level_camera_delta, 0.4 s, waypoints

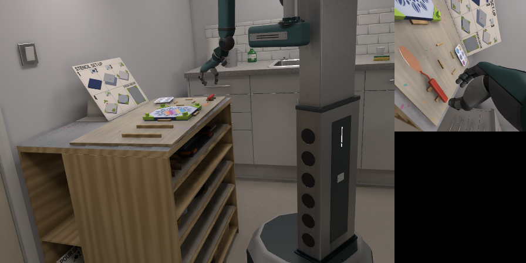R 45 270 1823, 11 91 39, -96 0 26, 40, tips 15 19 125, 24 75 125, 7 75 125. Base. Camera 1227, -3 28 96, 100 9 0

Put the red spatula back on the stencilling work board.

R529430473500500500520t500490500i500510500m500510500 B500500500
